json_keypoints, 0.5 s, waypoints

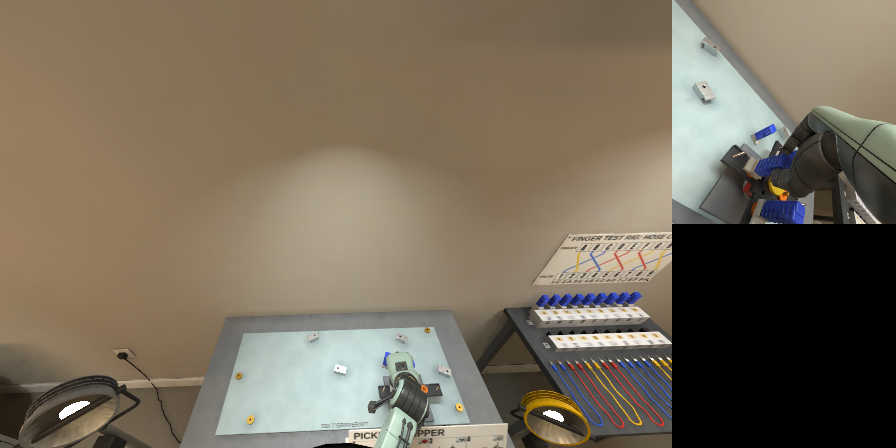R 468 -184 173, 4 -27 -96, 100 9 2, 10, tips 20 35 148, 21 74 150, 8 54 76, -13 52 67. Base. Camera 117 6 1070, 80 5 -60, 7 -100 0
{"arm": {"points": [462.9, -151.6, 288.8, 452.8, -185.6, 173.2, 482.4, -183.0, 173.7], "thumb": [19.9, 35.2, 148.5], "index": [20.8, 74.4, 150.4], "middle": [8.1, 53.7, 75.7], "ring": [-13.4, 52.2, 67.3]}, "base": [0.0, 0.0, 0.000]}

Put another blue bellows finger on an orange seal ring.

{"arm": {"points": [462.8, -151.6, 286.7, 450.3, -185.8, 171.1, 484.5, -182.8, 171.6], "thumb": [19.3, 31.6, 148.6], "index": [20.1, 78.5, 150.7], "middle": [8.0, 53.8, 76.3], "ring": [-13.4, 52.3, 67.3]}, "base": [0.1, 0.0, 0.000]}
